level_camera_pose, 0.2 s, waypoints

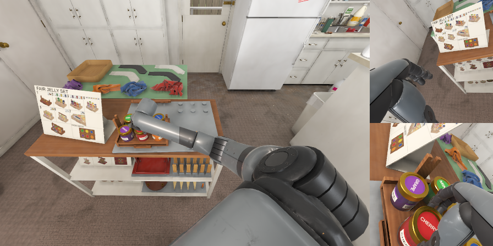R -243 572 511, 1 100 0, -71 0 70, 62, tips 15 8 123, 27 87 125, 6 87 125, -13 40 64. L -554 247 -20, 0 100 0, 57 0 -82, 96, tips 17 13 122, 29 -106 123, 6 -107 125, -18 -107 121. Base. Head -35 46. Camera 692, 0 72 69, 100 0 0
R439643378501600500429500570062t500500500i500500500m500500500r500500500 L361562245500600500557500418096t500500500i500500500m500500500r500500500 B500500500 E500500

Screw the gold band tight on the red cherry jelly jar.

R439644378501600500464501593047t504528496i499485499m500484497r500500497
